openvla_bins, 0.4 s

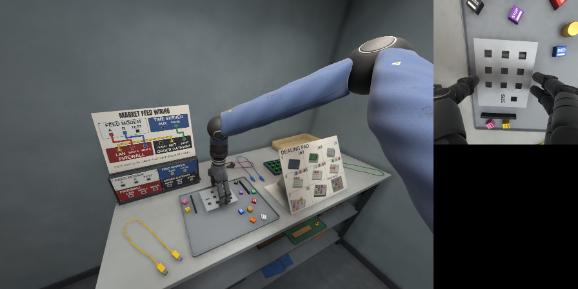R 8 238 721, 0 89 46, 38 43 -82, 108, tips 0 -66 177, 15 64 178, -15 64 178. Base. Camera 595, 0 -89 -46

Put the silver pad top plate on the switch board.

128 135 131 128 128 128 181 128 128 128 128 128 128 128 128 128 128 128 128
